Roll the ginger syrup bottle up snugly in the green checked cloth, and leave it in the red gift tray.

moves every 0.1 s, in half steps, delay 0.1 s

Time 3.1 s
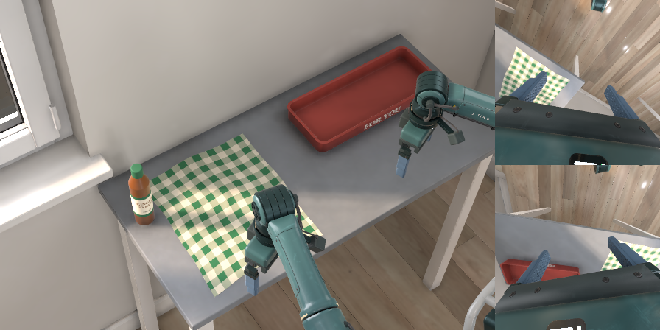C554 R598866527500600499445499417110e666833508 L515851446500600501444501417110e546816380

hold
B503501498
B511502493
B522505486
B533507478
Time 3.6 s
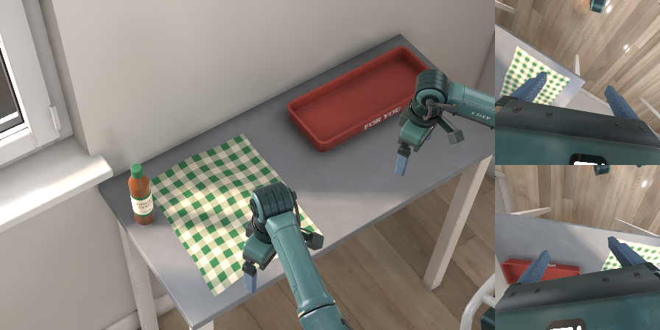C554 R596866530500600499442499418110e664833509 L511851452500600501442501419110e541816384

B542509472
B549510467
B556511463
B561512460
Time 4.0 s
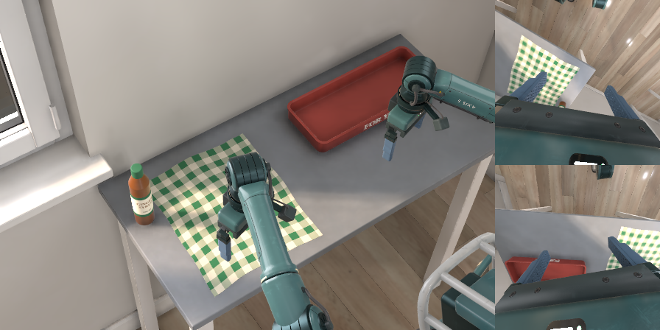C554 R590866542500600500434499425110e657833514 L498851473500600501434501425110e522816401

B565513457
B566513456
B564513458
B562512459
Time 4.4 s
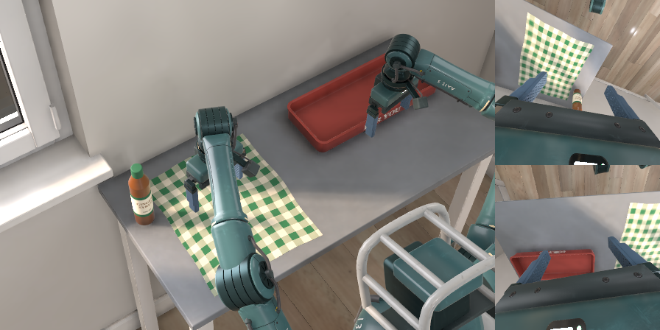C554 R585866557500600499426499433110e647833522 L485851498500600501426501433110e499816427

B558511462
B551510466
B543509471
B533507478
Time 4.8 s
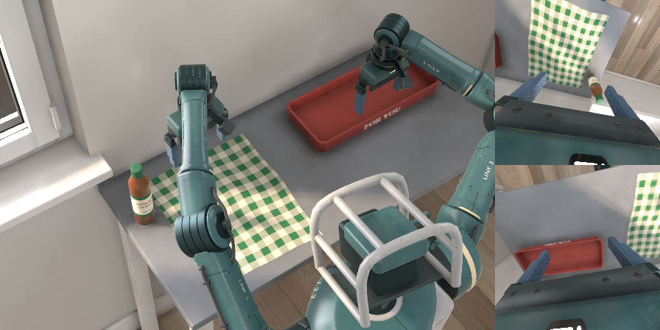C554 R581866570500600499419499441110e640833529 L477851523501600500419501441110e482816450

B523505485
B513503491
hold
hold
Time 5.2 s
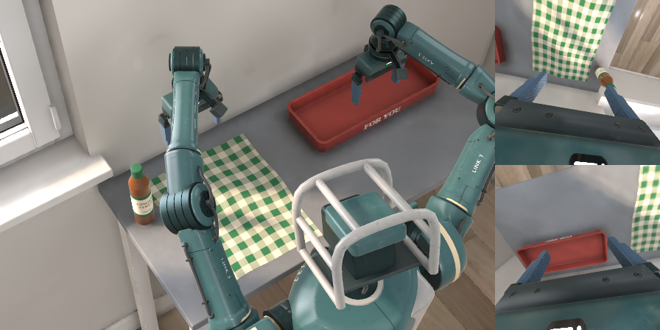C554 R581866574500600499417499444110e638833531 L475851530501600500417501444110e478816457

hold
hold
hold
hold
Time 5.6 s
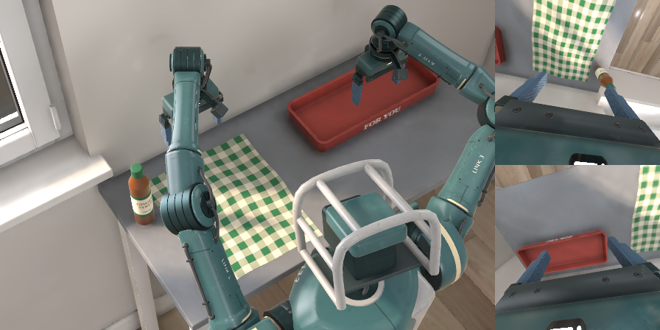C554 R581866574500600500417499444110e638833531 L475851530500600501417501444110e478816457

hold
R493502487496512501500 L486502489500488490500
R487504476490524502500 L473506475498476480500e449510478
R482504469488528502500 L463506469499472474500
R482506471490528502500 L466506472499474476500
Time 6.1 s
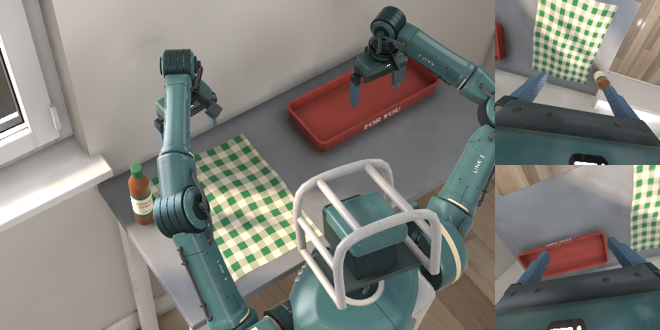C554 R579867571498600495412496453110e638833531 L471852527510599501424508435110e470817453

R484508471490528502500 L468504472497472476500
R484506471488528502500 L468504472497472476500
R482504471488528502500 L464504472499472474500
R482504471488526502500 L466506472499472476500
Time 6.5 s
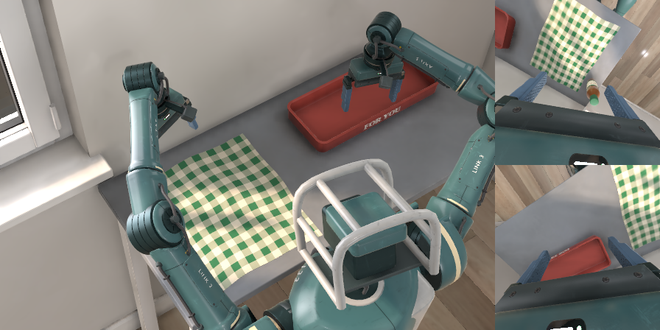C554 R575868564495599487403492476110e638833531 L463853520530595504445521419110e460820446

R482506471488526502500 L466506472497472476500
R482506471488528502500e505510503 L466504472497472476500
R482506473490528502500e507512503 L464504474499474476500e458524463
R482506471490528502500 L464504474499472476500
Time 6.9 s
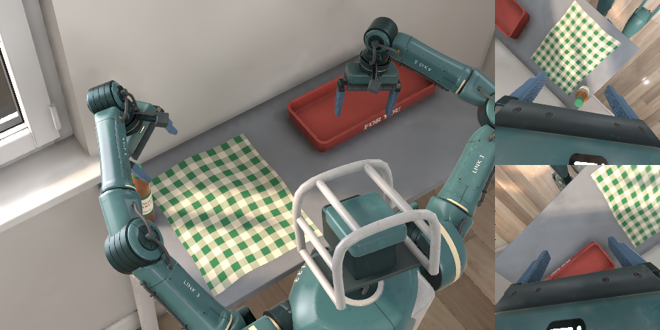C554 R571869558490598481401489495110e638835532 L456854515544589510465527411110e451824438

R482504471488528502500 L464502474499472476500
R482504473489528504500 L466502474499474476500
R482504473490526502500 L464504474497474476500
R482504473490526502500e507514503 L463504477497472476500
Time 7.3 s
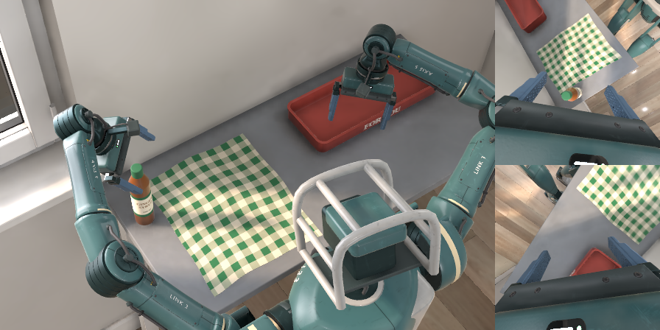C554 R567870552484596476402488516110e640836531 L448855509556580520489531406110e444829429

R482504473488526502500 L465502476499472476500
R482506473488528502497 L465504476499472476500e469534457
R482504473490528502500 L467508478497474476500
R482504473488528502489 L466514482497472476500
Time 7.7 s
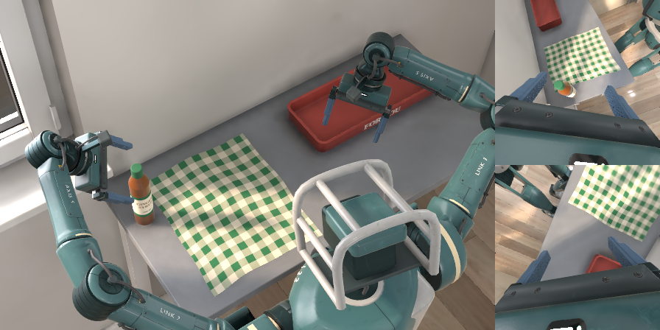C554 R563871546478594473408489537107e642838531 L441856504565569532515529406110e438835420

R482506473489528504500 L473524489499472476500
R482506473491528504485e509522504 L479536496499472476500
R480504473490526502500e509520504 L486550503499474474500
R480504473488526502476e508508498 L490558510499474476500e481550467
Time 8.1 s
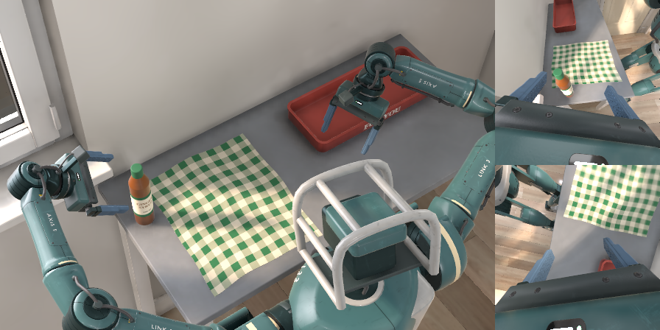C554 R559872540470591471418491556085e644841531 L435862502569557545539523411110e434842412

R482504473488528502500 L493566516499472476500e483550467
R482504473488528502473 L496572519497472476500
R483504475488528502500 L498576521497472476500
R483506475490528502473 L498576519499472476500
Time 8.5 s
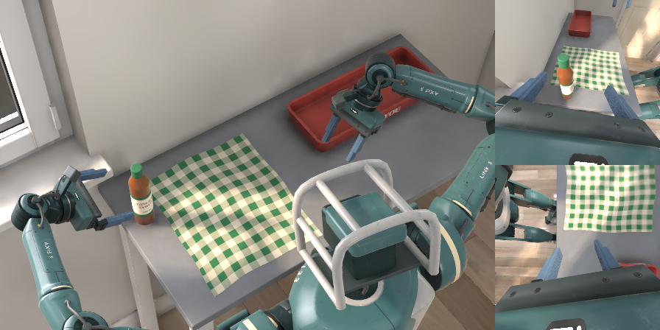C554 R555873535462588470431495572053e646842530 L434877505567545558560513421110e431852406

R482504473490528502500 L495576517499472476500
R483504475490524502500 L495568517500474478500
R489502486492516502500 L496544513499484486500
hold
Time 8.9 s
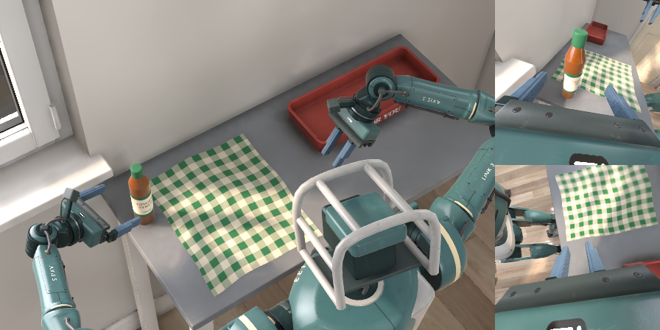C554 R552874529456585472446500584030e647843530 L433892509562535571575500434110e429860403

L500500500
hold
hold
hold
L514510520500500500488
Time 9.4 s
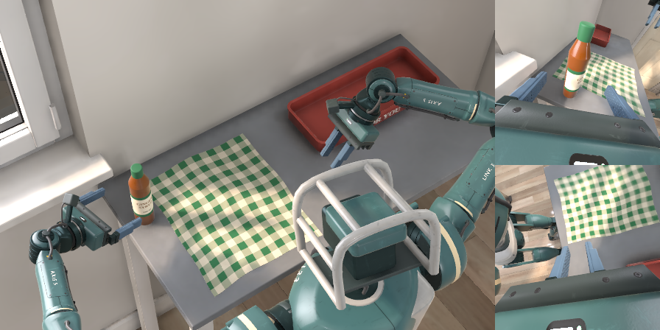C554 R551874529455585472447501585030e647843530 L433893509561534571576500435110e429860403

L528522539500500500477e498498533
L536528548e498498543
L534526546500498500477
L534526546
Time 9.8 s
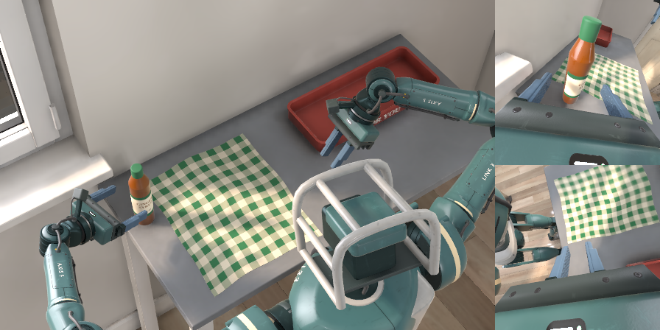C554 R551874529455585472447501585030e647843530 L439897517561534571576500435085e429860411

L531524543500500500500
L518516527
L506506509
hold
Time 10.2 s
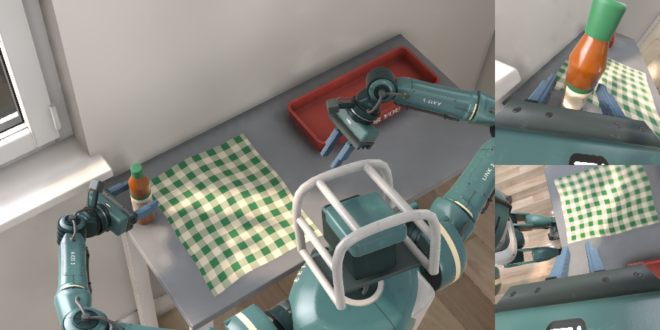C554 R551874529455585472447501585030e647843530 L444902525561534571576500435075e429861416

L500500498500500500460
L500500500500500500460
L500500500500500500460
L500500500500500500460
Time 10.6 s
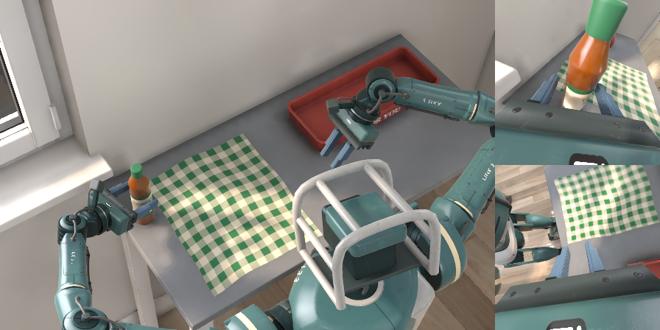C554 R551874529455585472447500585030e647843530 L444902524561534571576500435061e429861416

L500500500500500500460
L498500500500500500460
L498500500500500500490
L498500500500500500490
